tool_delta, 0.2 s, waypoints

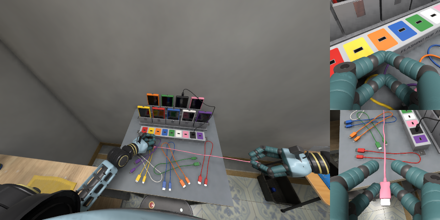R 352 454 140, -74 63 24, 31 0 95, 15, tips 19 -15 131, 19 16 131, -19 14 133, -19 -14 133. L -75 590 305, 55 52 66, 77 0 -64, 0, tips 19 5 128, 19 -4 130, -19 -4 130, -19 4 130. Base. Camera 620, 0 74 67, 100 0 0

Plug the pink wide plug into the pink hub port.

R496500472500498500500t500500500i500500500m499490497r499509497 L499500500500500500500t500466472i500547445m500547447r500453446 B500500500
